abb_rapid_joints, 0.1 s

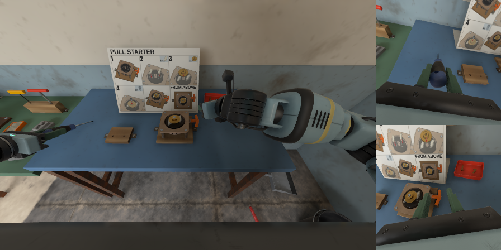R joints 105 37 -78 122 -145 75 65, 563 -72 156, 74 28 -62, 35 -94 0, 40. L joints 117 103 -104 124 46 -25 -139, 482 481 108, 83 -8 -55, -10 -99 -1, 33. Torso joints 376. Base. Head 0 50. Camera 203 0 473, 64 0 -76, 0 -100 0
T_ROB_R: MoveAbsJ [104.7,36.8,-77.8,122.3,-144.6,75.2,65.5], vmax, fine, tool0;
T_ROB_R: g_MoveTo 40.1;
T_ROB_L: MoveAbsJ [116.6,103.1,-103.8,124.2,46.4,-24.6,-138.9], vmax, fine, tool0;
T_ROB_L: g_MoveTo 33.0;
Set_torso [375.5];
Set_base [0.0,0.0,0.0];
Set_head [-0.1,49.9];

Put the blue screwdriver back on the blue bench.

T_ROB_L: MoveAbsJ [116.6,102.7,-105.6,123.7,43.1,-23.4,-136.3], vmax, fine, tool0;
T_ROB_L: g_MoveTo 23.9;
Set_base [0.0,0.1,0.0];
